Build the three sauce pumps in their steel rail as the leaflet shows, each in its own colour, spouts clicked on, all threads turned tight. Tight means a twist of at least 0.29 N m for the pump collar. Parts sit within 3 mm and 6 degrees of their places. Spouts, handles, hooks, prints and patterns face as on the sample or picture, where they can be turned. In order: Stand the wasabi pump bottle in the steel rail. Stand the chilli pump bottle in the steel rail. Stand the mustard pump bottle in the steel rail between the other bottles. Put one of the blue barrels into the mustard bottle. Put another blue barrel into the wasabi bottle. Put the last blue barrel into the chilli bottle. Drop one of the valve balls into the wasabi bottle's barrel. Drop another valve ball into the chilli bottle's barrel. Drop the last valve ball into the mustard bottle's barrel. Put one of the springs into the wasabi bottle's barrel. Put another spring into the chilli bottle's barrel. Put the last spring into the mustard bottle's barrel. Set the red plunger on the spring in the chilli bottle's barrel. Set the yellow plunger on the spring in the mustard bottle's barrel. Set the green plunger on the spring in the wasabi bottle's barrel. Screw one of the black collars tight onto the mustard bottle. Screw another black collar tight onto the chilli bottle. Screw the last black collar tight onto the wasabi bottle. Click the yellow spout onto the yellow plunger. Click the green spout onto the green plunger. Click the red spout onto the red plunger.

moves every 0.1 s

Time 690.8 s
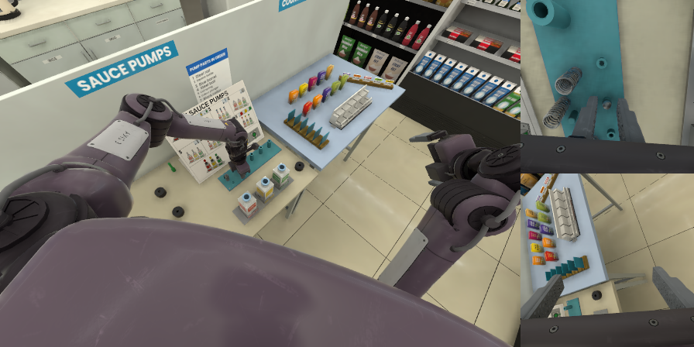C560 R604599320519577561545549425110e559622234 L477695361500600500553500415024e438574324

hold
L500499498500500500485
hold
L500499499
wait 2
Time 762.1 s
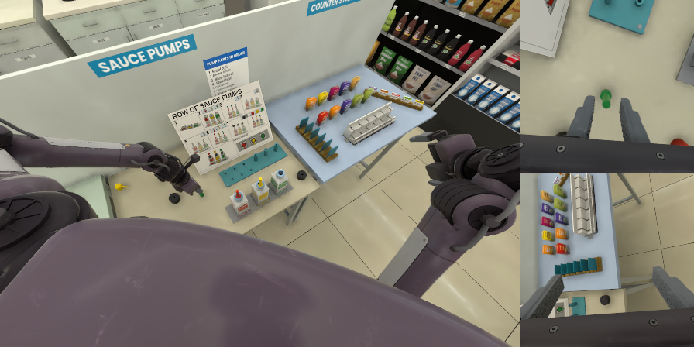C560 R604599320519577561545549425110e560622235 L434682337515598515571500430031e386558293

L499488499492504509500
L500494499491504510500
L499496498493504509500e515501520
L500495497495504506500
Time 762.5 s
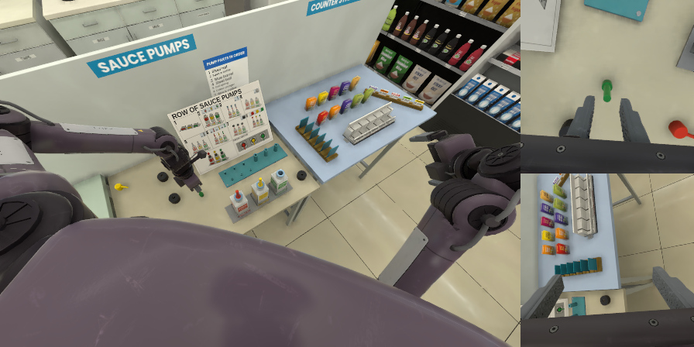C560 R604599320519577561545549425110e559622234 L433679336502600502567500426031e390558299

hold
hold
hold
L500499499
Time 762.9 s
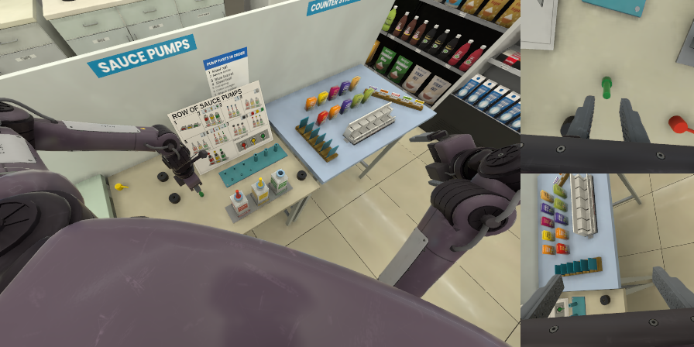C560 R604599320519577561545549425110e560622235 L433678336500600500566500424031e391558301

L500500500500501500500
L501506500
L501513499
L501518499
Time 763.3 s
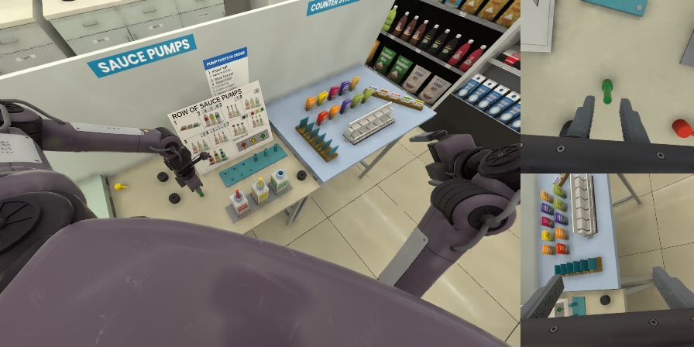C560 R604599320519577561545549425110e559622235 L433681336500600500565500424031e392559302

L500521498
L500519499
L500514499
L501506499
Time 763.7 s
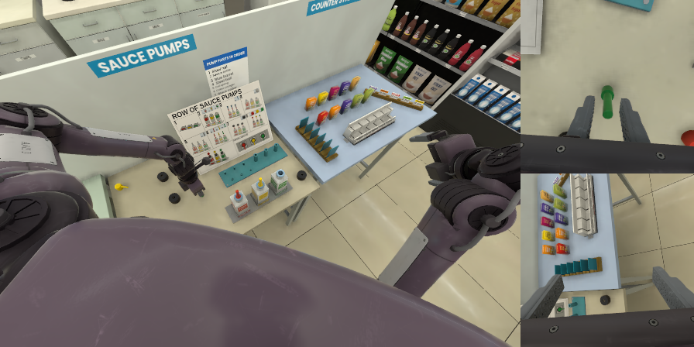C560 R604599320519577561545549425110e559622234 L433690336500600500565500424031e396563305

hold
hold
L500499499500500500469
hold
hold
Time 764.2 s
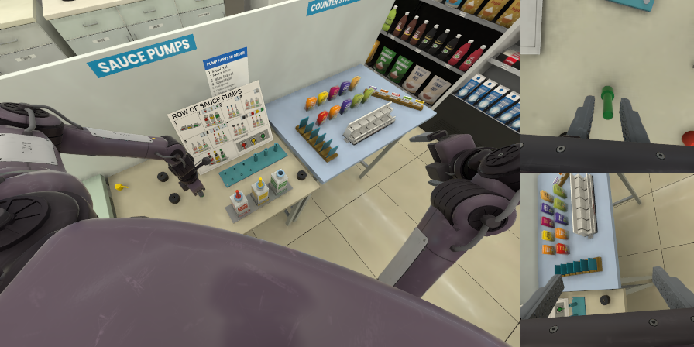C560 R604599320519577561545549425110e559622235 L433690336500600500565500424031e396563305

hold
hold
hold
hold
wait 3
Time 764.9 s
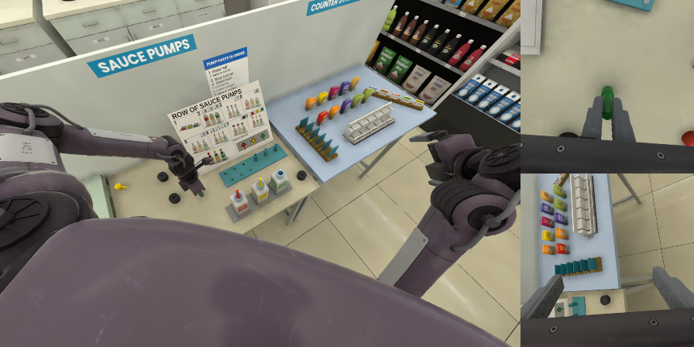C560 R604599320519577561545549425110e559622235 L433690336500600500565500424010e396563305

L503488500500502500500
L507477502500505500500
L517473507501510500500
L529474512500515500500e513492515
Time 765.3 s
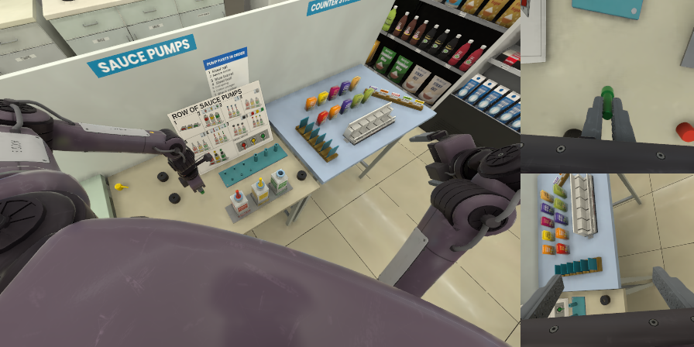C560 R604599320519577561545549425110e560622235 L437683338500600500558500419010e395560304

L536477517500518501500
L539481519500519501500
L540483517500519500500
L541482516500519500500
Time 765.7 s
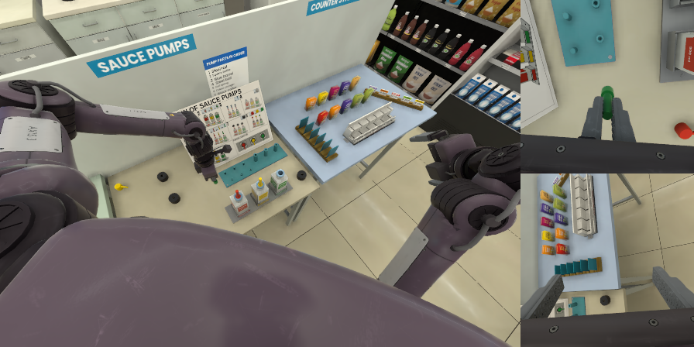C560 R604599320519577561545549425110e559622234 L453674346500600500533500406010e404558313

L541483513500518500500
L542483510500518500500e533494520
L543483508500519500500e534492518
L543482505500519500500
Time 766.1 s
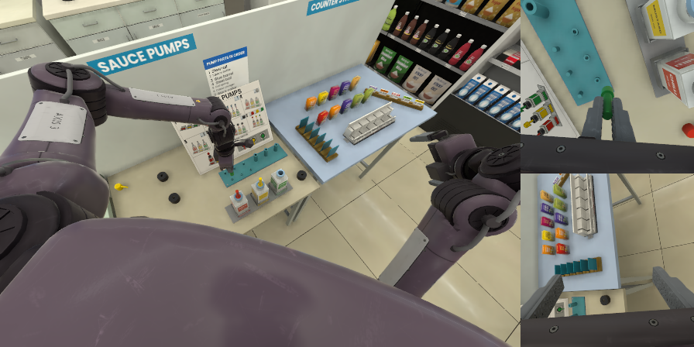C560 R604599320519577561545549425110e559622234 L471666352500600499504499400010e418556322

L544482502501519500500
L544483499500519500500
L543483497500518500500
L543483494500518500500
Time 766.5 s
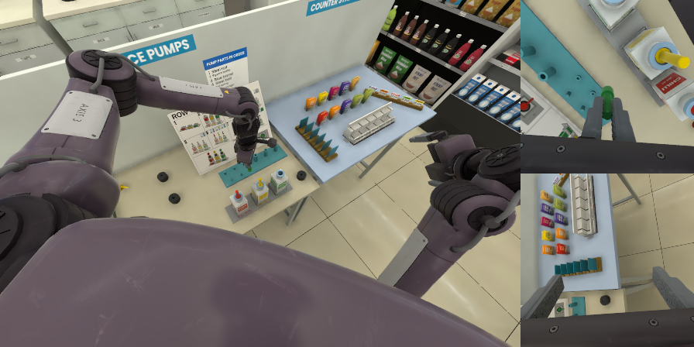C560 R604599319519577561545549425110e559622234 L491659352500600500475500403010e432553327

L543483491500518500500e536491506
L543484490500519499500e538490506
L541486489500518500500
L539489489500517500500
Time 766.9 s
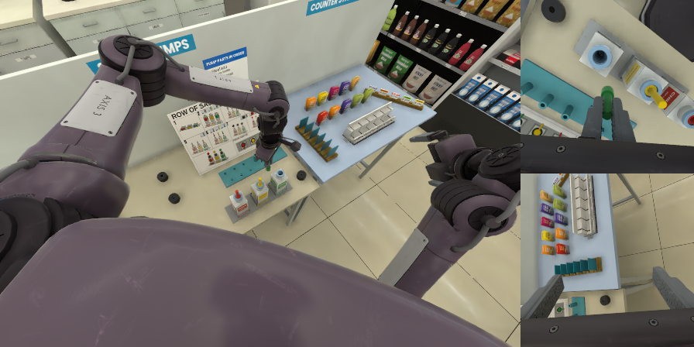C560 R604599319519577561545549425110e559622234 L510652349499600500449499414010e447549329

L529496491500513499500
L519502494500509499500
L508503497
hold
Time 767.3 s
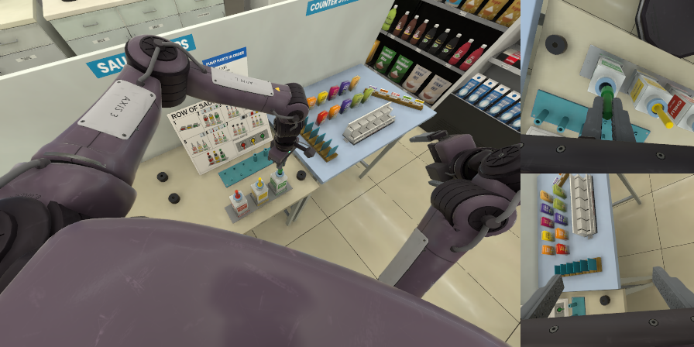C560 R604599319519577561545549425110e559622234 L519652347500600499437499422010e455550329

L498499500501500500500
L499499499
hold
L500500499
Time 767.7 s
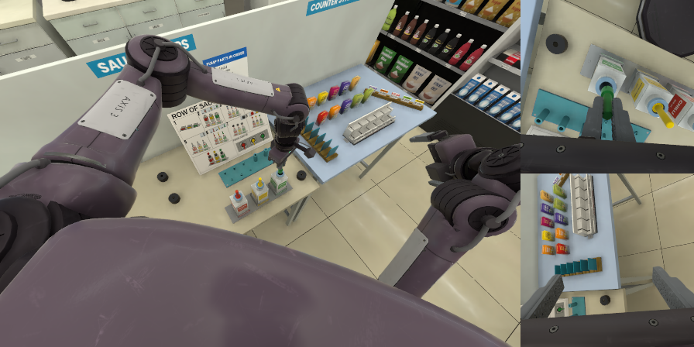C560 R604599319519577561545549425110e559622234 L519652347500600500437500423010e456550329

L501503500
L502507501
L501511500
L500513499
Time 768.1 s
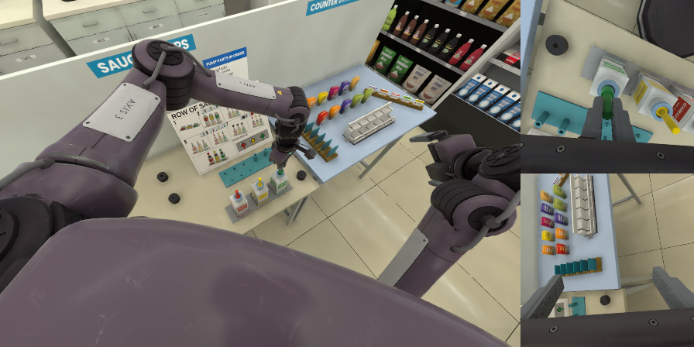C560 R604599319519577561545549425110e559622234 L520655347500600500437500423010e457552329

L499513499
L499514499
L499513499
L499510499
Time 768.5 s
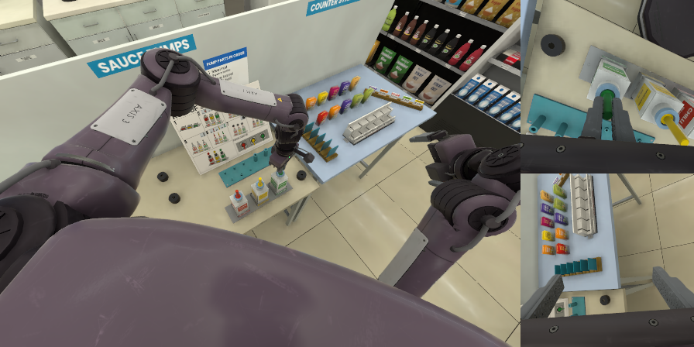C560 R604599320519577562545549425110e559622235 L520660348500600500437500422010e459555329

L499508499
L499508499
hold
hold
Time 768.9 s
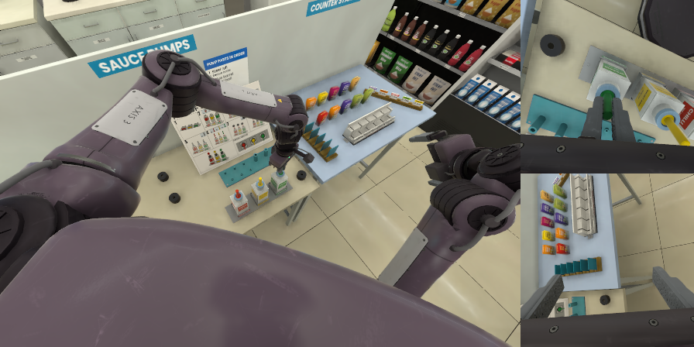C560 R604599320519577562545549425110e559622235 L521661348500600500437500422010e459555330

L500505499
L500502499
L500501499
hold
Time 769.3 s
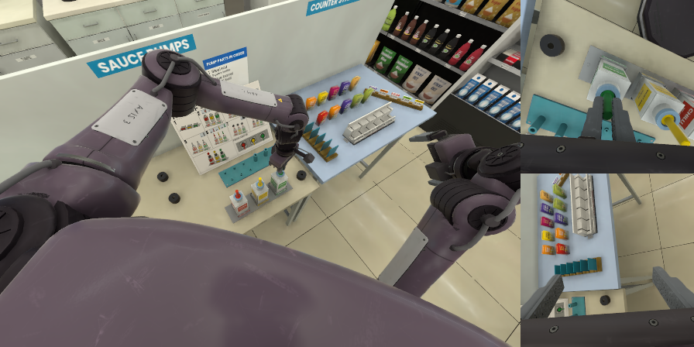C560 R604599320519577561545549425110e559622235 L520660347499600500437499422010e459555329

L499501499
L499501499500500499500
hold
L500501499500500500521
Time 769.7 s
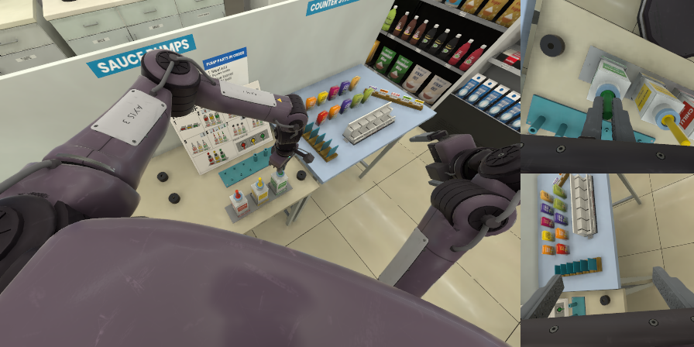C560 R604599320519577562545549425110e559622235 L520660347500600500437500423010e458555329

L500500499
hold
L499499499500500499500
hold
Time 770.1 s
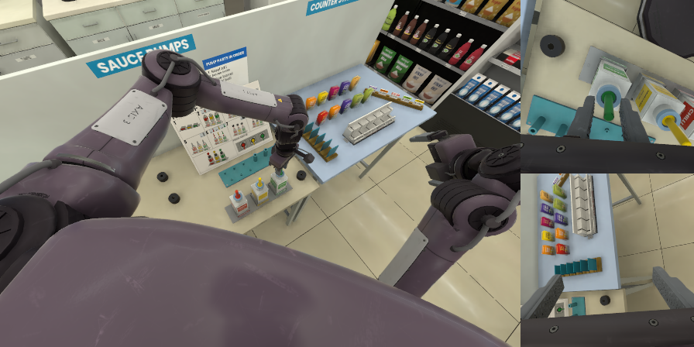C560 R604599319519577561545549425110e559622234 L520660347500600500437500423031e458555328

hold
hold
hold
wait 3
L498500499
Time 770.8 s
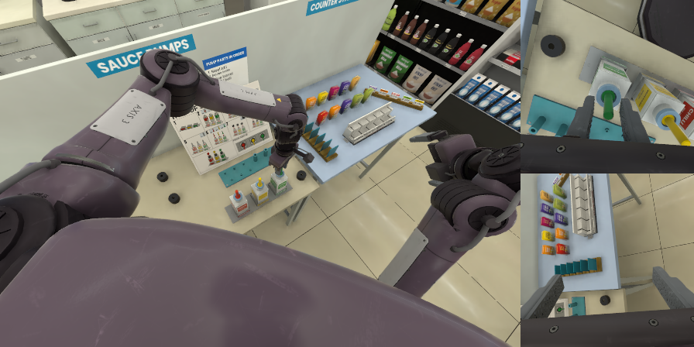C560 R604599319519577561545549425110e559622234 L520660347500600500437500423031e458555329

hold
hold
hold
L499488499
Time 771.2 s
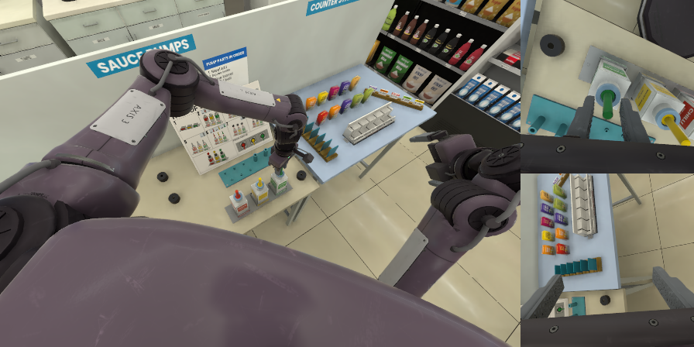C560 R604599319519577561545549425110e559622234 L520660347500600500437500423031e458555329

L497477499500500500529e497486502
L486475501500496500500e487483503
L473479502500491500500
L460492505500488500500
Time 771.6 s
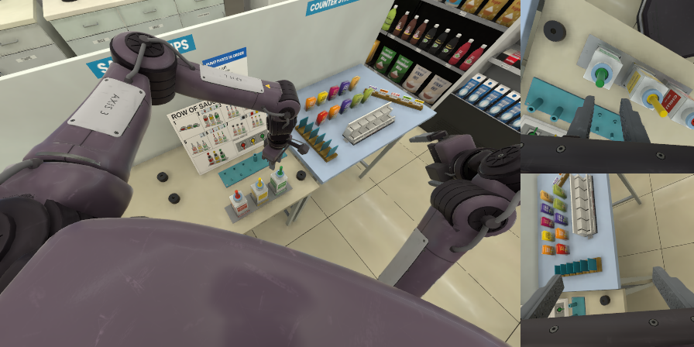C560 R604599319519577562545549425110e558622234 L512651348500600500444500417038e450549330

L452506506500486500500
L449514506500486500500
L450515505500486500500
L450515502500486500500
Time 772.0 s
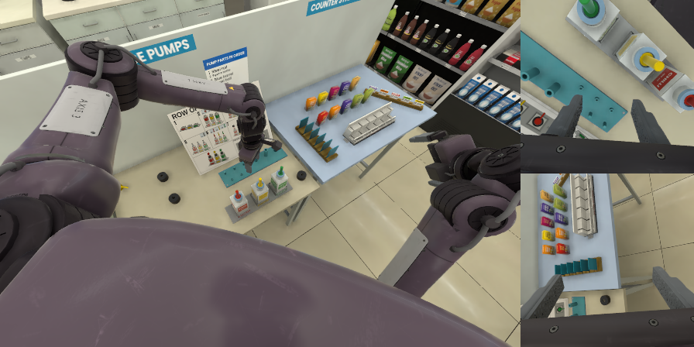C560 R604599319519577561545549425110e559622234 L490657350500600500463500407060e432551327

L451515500500486500500e465504490
L451515499500485500500e467503488
L451515498500485500500e467505486
L451516496500486500500e468506484
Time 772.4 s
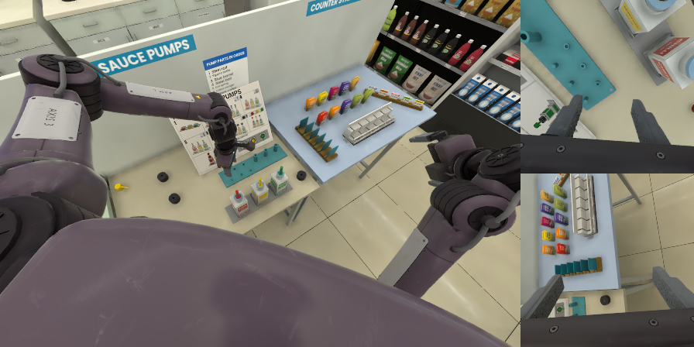C560 R604599319519577562545549425110e559622234 L471663350500600500483500402060e415553321

L451516494500486500500e470505483
L452515492500486500500
L452515490500486500500
L452516488500486501500
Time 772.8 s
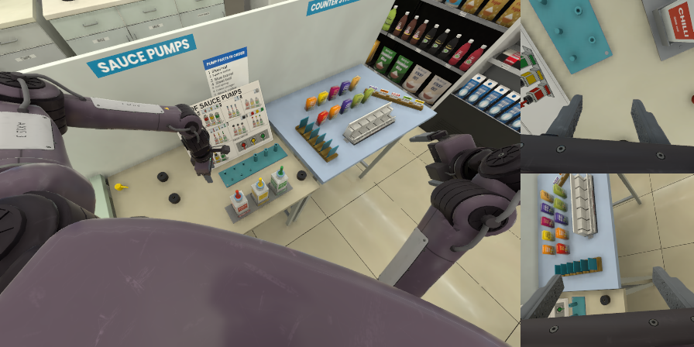C560 R604599320519577561545549425110e559622234 L446671346500600500507499400060e402555312

L453515487500486501500
L454515485501485500500
L455515483501485500500
L455515482500486500500
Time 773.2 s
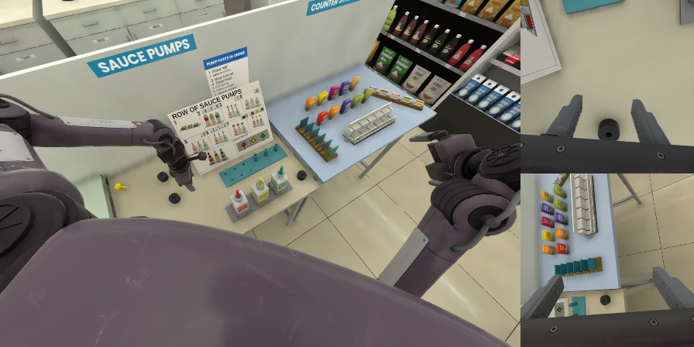C560 R604599320519577561545549425110e560622235 L426678340500600500530500405060e391556301

L455515481500486500500
L457516481500486500500
L461517483500487500500
L472516487500490500500
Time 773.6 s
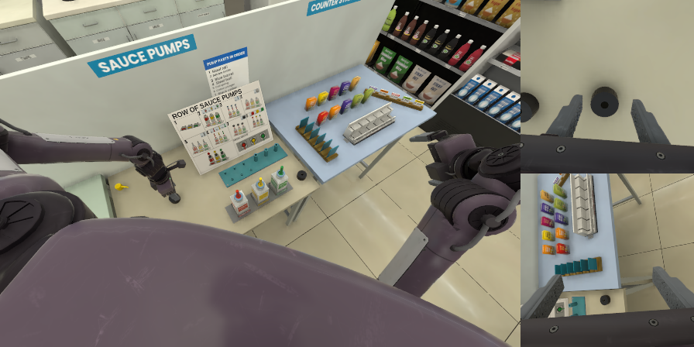C560 R604599320519577561545549425110e560622235 L408686332500600499548499413060e386556293

L484514492500493500500
L494508496
hold
hold
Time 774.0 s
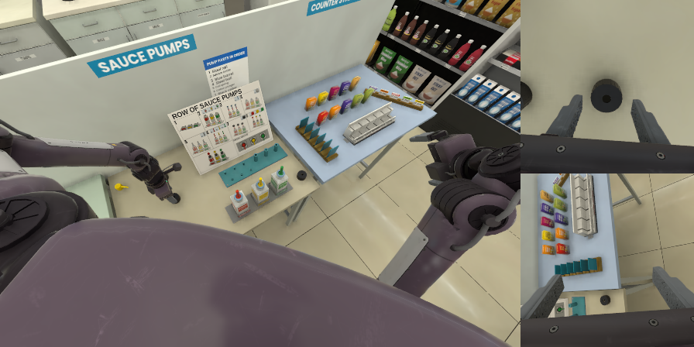C560 R604599320519577561545549425110e560622235 L405689331500600499552499415060e386558292

hold
hold
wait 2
L502498499
hold
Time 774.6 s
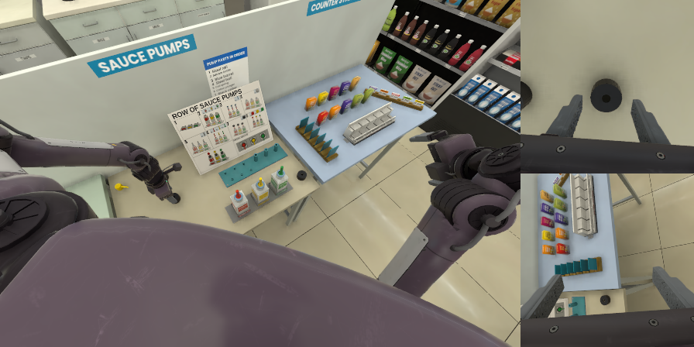C560 R604599320519577561545549425110e560622235 L405689331500600499552499415060e386558292

hold
hold
L499505499
L499511499
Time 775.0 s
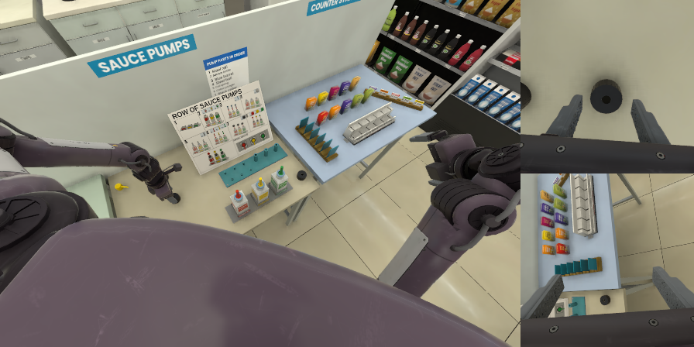C560 R604599320519577561545549425110e560622235 L405690331500600499552499415060e386558293

L500515499
L500517499e507512507
L501515499
L501511499
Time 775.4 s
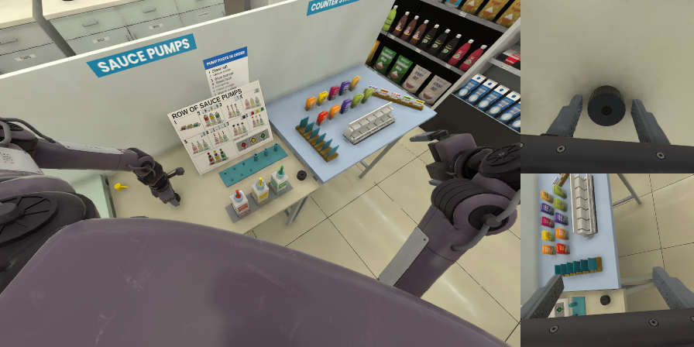C560 R604599320519577561545549425110e560622235 L405698331500600499552499415060e389562296

L501505500
hold
hold
L500498499501500501478
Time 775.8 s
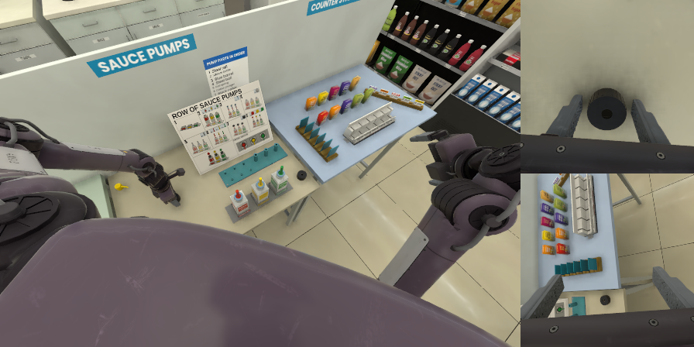C560 R604599320519577561545549425110e560622235 L405699331500600500552500415060e389563297

hold
L501499499500500500500
hold
hold
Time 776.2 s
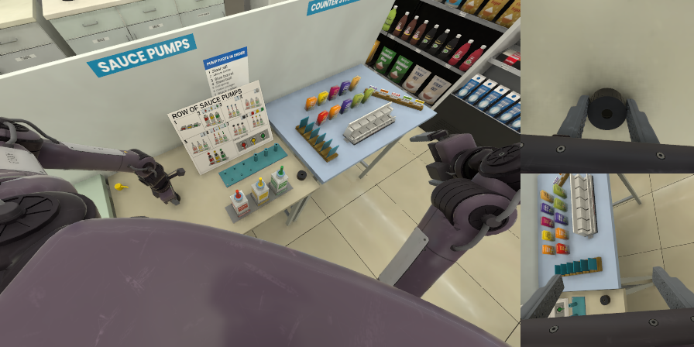C560 R604599320519577561545549425110e560622235 L405699331500600500552500415043e389563297

hold
hold
hold
L501487499500500500494
L504475500500501500500
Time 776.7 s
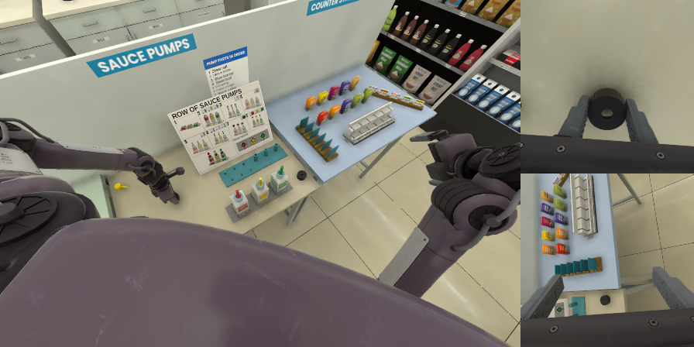C560 R604599320519577561545549425110e560622235 L405695331500600500552500415043e388562295

L515466504500502500500
L527463508500503500500
L537466513500503500500
L542471515500503500500
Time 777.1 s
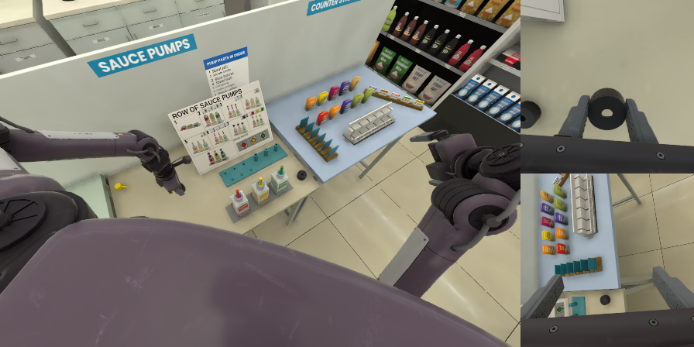C560 R604599320519577561545549425110e560622235 L418680336500600500548500412043e386557293

L545474515500503500500
L547476515500504500500
L548478514500504500500
L548480512500503500500e523499527
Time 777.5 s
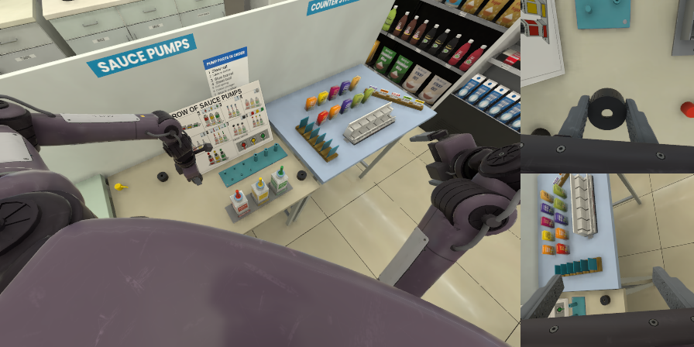C560 R604599320519577561545549425110e560622235 L438670343500600500543500410043e392557301

L549480508500503500500
L550479503500504500500
L550479497500504500500
L550479494500503500500
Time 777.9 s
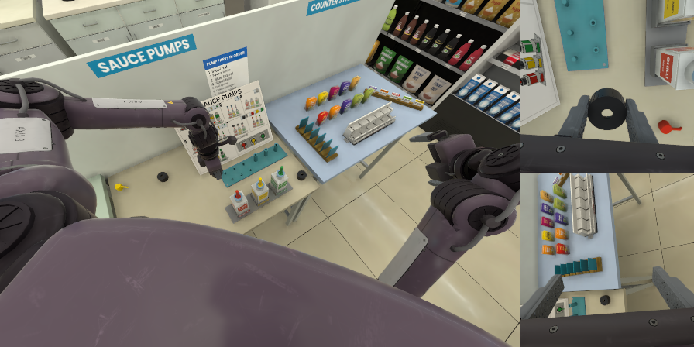C560 R604599320519577561545549425110e559622234 L460661344500600500538500408043e401557311

L549480491500503500500e531498522
L549480489500504500500e532497521
L549480487500504500500e535497520
L549480485500503500500
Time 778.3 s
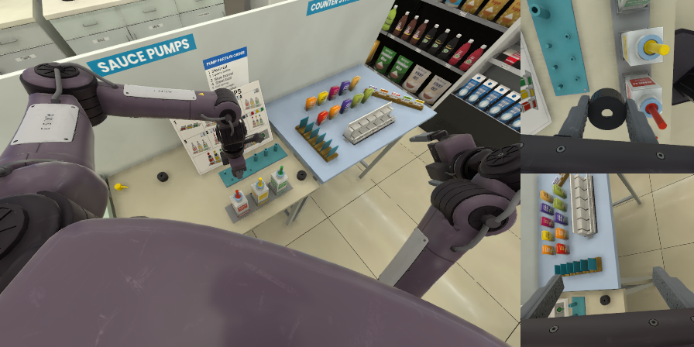C560 R604599320519577561545549425110e559622234 L482652340500600500533500406043e415556320

L547482484500503500500
L544486485500503500500e540490515
L535493488500503500500e534491511
L523500492e523498506
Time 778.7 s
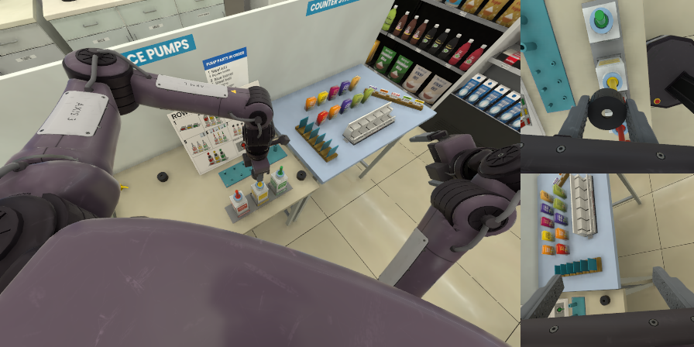C560 R604599320519577561545549425110e559623234 L499648335499600500529500404043e430553327

L511503495
hold
hold
hold
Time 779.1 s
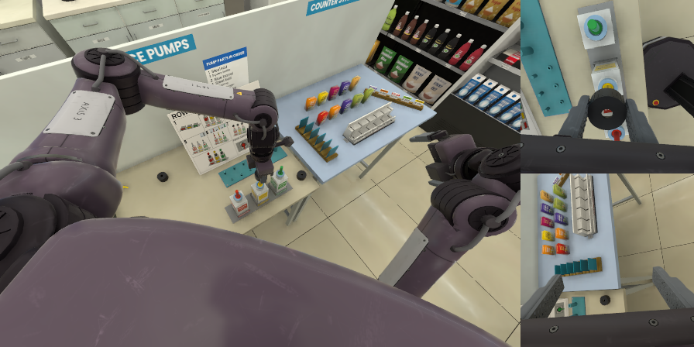C560 R604599319519577561545549425110e559622234 L501649334500600500529500404043e433553327

hold
hold
L499500499
hold
hold
L499499499
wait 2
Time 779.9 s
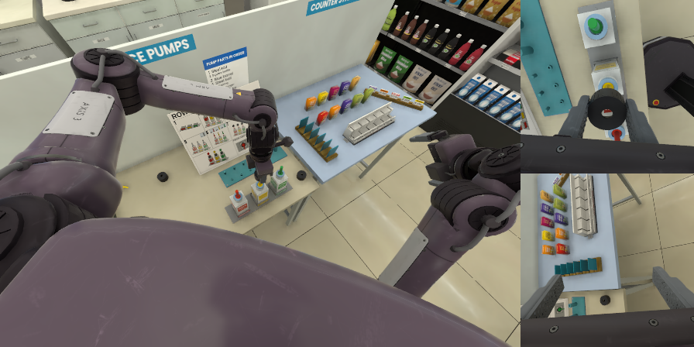C560 R604599320519577561545549425110e559622234 L501649334500600500529500404043e433553327

L499504498
L499509498
L499511498
L499511498
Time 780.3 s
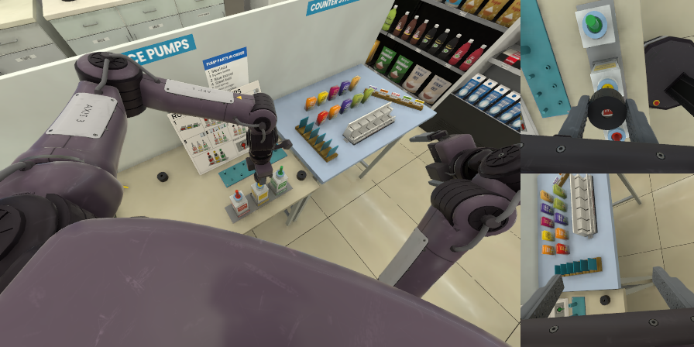C560 R604599320519577561545549425110e559622234 L500652334500600500529500404043e433555327

L500513498
L500515499
L500516499
L499517499
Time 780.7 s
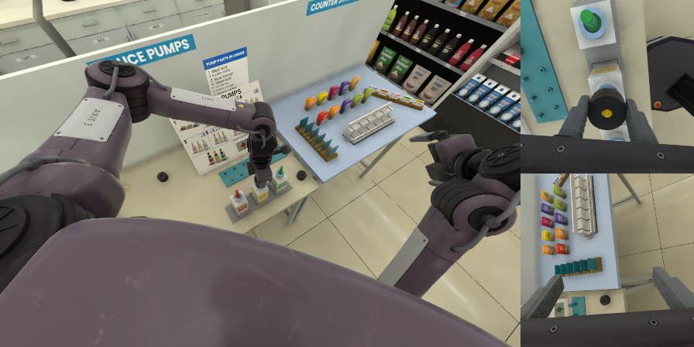C560 R604599320519577561545549425110e559622234 L500659334500600500529500404043e434559327

L499516500
L500513499
L499511499
L500509499
